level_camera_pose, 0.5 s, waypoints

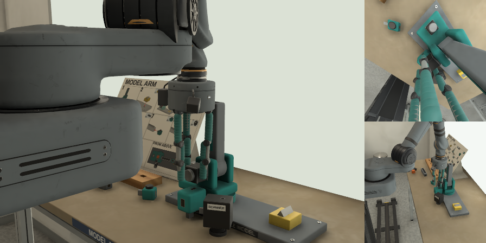R 16 268 827, -2 100 -1, 72 2 69, 40. Base. Camera 373, 0 19 98, 100 1 0
R504567457498600499572502569040 B500500500

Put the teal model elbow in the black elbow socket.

R503567457498600499572502569050
